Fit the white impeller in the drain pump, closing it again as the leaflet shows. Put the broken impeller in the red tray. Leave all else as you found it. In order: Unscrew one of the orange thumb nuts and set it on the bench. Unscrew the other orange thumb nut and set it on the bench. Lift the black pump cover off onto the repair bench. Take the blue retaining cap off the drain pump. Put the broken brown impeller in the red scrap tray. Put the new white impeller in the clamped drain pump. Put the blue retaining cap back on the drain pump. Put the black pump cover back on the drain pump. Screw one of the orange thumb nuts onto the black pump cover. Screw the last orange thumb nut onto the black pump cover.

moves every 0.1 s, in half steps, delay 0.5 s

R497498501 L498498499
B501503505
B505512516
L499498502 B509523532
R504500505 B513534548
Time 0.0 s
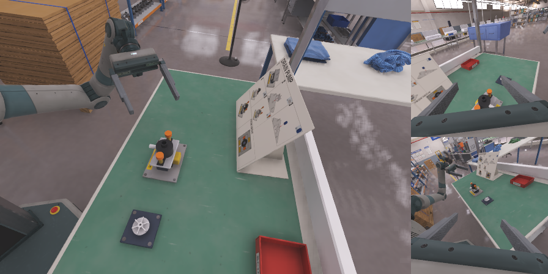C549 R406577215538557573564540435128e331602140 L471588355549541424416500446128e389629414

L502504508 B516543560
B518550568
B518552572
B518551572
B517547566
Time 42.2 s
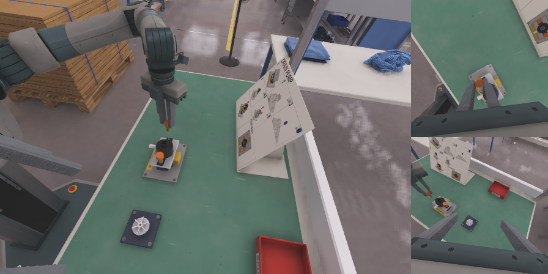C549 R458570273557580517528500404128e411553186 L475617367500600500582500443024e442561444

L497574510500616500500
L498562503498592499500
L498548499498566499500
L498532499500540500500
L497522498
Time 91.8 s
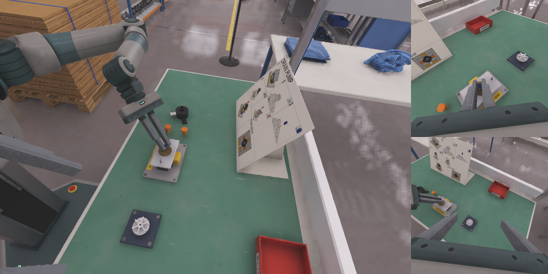C549 R458570273557580517528500404128e411553186 L477625347551574457436500423013e429580460

R502508517500496500500 L499480506500494500500
R507520536501492498500 L499466518500490500500
R516538566501484498500 L501456551500482500500
R522552592501480498500 L505460585502476501500
R526560610504476497500 L508470614502472501500
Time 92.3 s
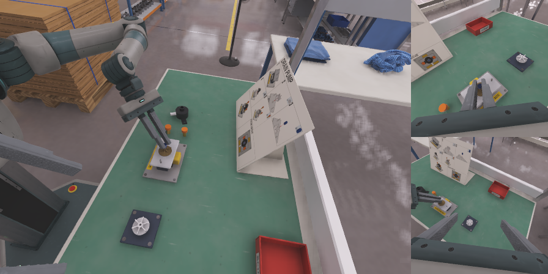C549 R458570273557580517528500404128e411553186 L477624347551574457436500423013e430578459

R527566620504474497460 L510478629502472501500e410490567
R527566620505472496460 L509484636500472500500e399494567
R527568620505472496460 L508486633501472498500e400496561
R526568618506474494471 L506488620501474498500e407498551
R528568619506474494500 L505488601501478498500
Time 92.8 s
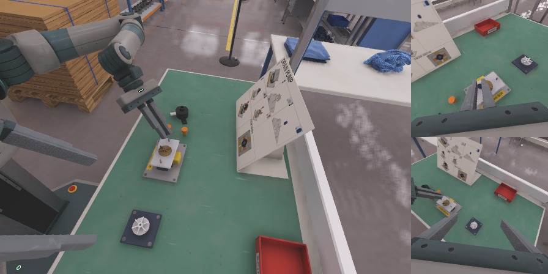C549 R461576284556580522536500407128e416556191 L477617355555574462444500417013e426576463

R528566619508474493500 L505490574500484500500
R528566619507474492500 L502492549500488500500
R528566619507474492500 L501494528
R528566619507474492500
R526568618508474490500e526566565
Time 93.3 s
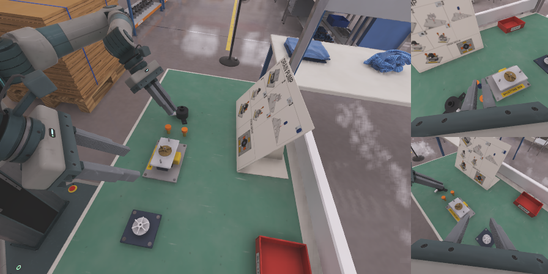C549 R466590309552578534553502415060e429566205 L479615382562574474461500408013e406575476

R525574612509474489500 L498498499
R519584593509474489500
R514592570509476489500
R507586541508480490500
R504576518505484491500
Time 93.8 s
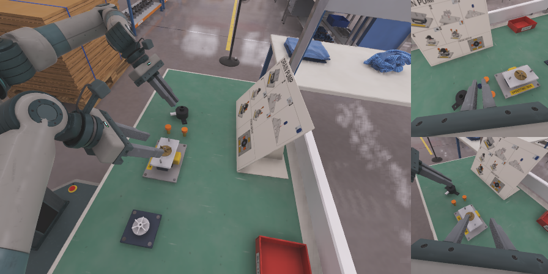C549 R473604333548575546568502426060e437579220 L480614391563574478467500406013e398575480

R501556503504490493500
R498542499
R498530499
R498522499
R498514499
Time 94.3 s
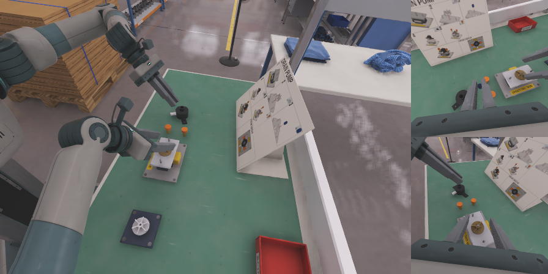C549 R476622350544569557579501439060e439595229 L480614391563574478467500406013e398575480

hold
hold
hold
R498498499500500500481
hold
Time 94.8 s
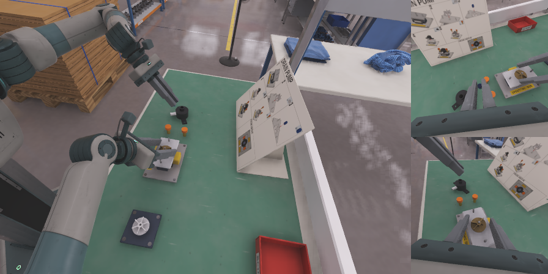C549 R476630350544567560581500441060e437603227 L480614391563574478467500406013e398575480

hold
R499498497500500500494
hold
hold
hold
hold
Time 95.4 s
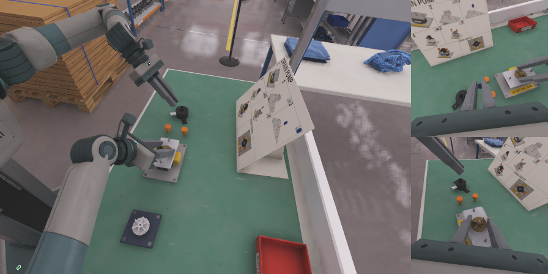C549 R476631350543567560581500441045e437604227 L480614391563574478467500406013e398575480

hold
L497496496
hold
hold
L499498497
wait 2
R499488497
R498476495
R498466495
R500460496e507470499
R500446496498504499500e511458504
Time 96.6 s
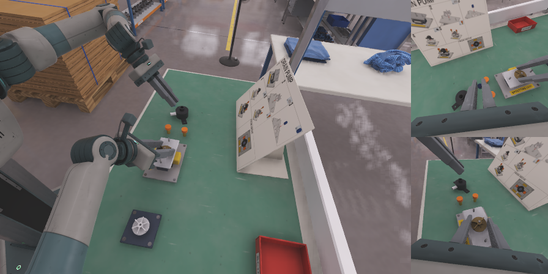C549 R476631350543567560581500442045e437604227 L480614390563574478467500406013e398575479

R506434490498508499500e513448505
R527436467497514501500
R556450440498518503500
R582470415498520503500
R597486400498522503500
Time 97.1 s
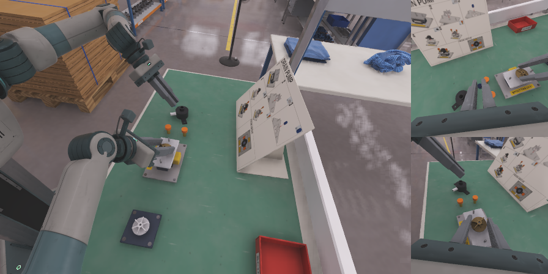C549 R476627350543567560581500442045e437601227 L480614390563574478467500406013e398575479

R601498396496522503500
R602502394497522501500
R601504396497520501500e483492461
R600504393497522501500e484490463
R600504393500520500500
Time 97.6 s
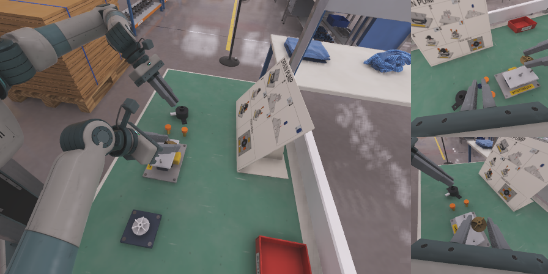C549 R484616342547569555576500434045e438592224 L480614390563574478467500406013e398575479

R602504394498522499500
R602504394498522499500
R602502394498522499500
R600502393499522497500
R600502393501522498500
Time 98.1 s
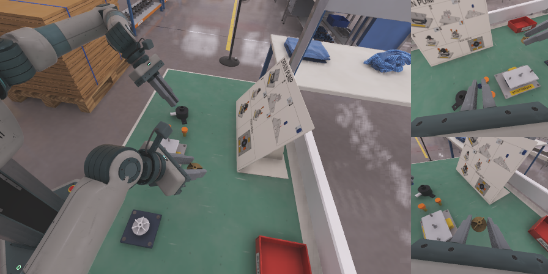C549 R505617322553571546565500424045e435590215 L480614390563574478467500406013e398575479

R602502394501522498500
R602502394499522497500
R601502396500520496500
R601502396500520496500
R600504393500522496500
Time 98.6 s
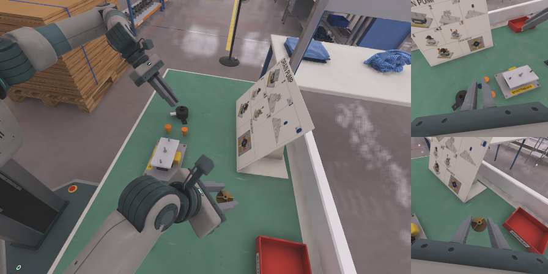C549 R526618301559571537553500415045e433589212 L480614390563574478467500406013e398575480

R598508399501522494500
R582526415501522494500
R561544436501520494500
R535550462500516496500
R516542479
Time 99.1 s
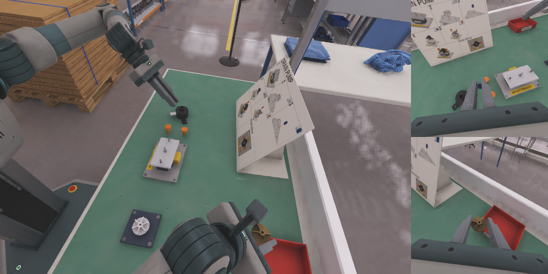C549 R548619279565571529541500409045e434589214 L480614390563574478467500406013e398575480

R504524493499506497500
hold
R497502501
hold
hold
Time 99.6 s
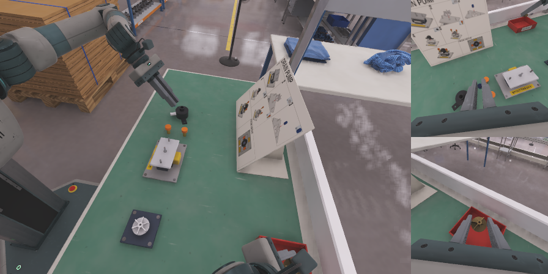C549 R564625263570569520528500404045e437590220 L480614390563574478467500406013e398575480

hold
hold
R497498496
hold
hold
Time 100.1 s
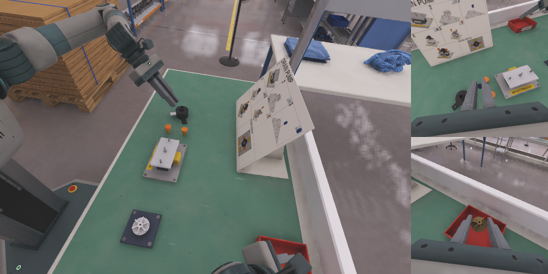C549 R565629263571568518525499403045e437592221 L480614390563574478467500406013e398575480

R497496498
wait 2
R496514500
R496532500502500501500
R496554500
R497564498
R495558497
R495546497
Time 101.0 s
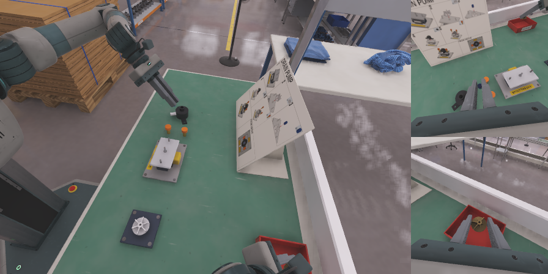C549 R565629262571568518525499403045e437592221 L480614390563574478467500406013e398575480

R497530498
R497522498
hold
hold
hold
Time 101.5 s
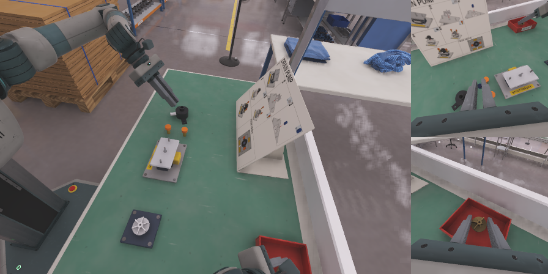C549 R564640262571568519525500403045e436597221 L480614390563574478467500406013e398575480

hold
R498498499500500500513
hold
hold
hold
R497486498
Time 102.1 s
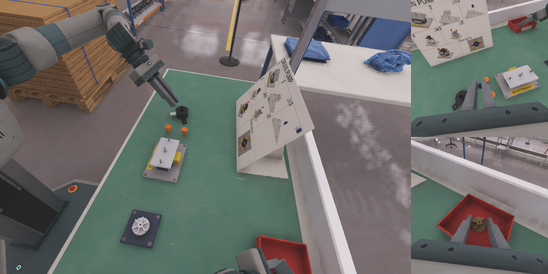C549 R564643262571568519525500403045e436599222 L480614390563574478467500406013e398575480

R497468498
R494438499500498500500
R492406502499494502500
R470396509499490502500
R435408519499488502500
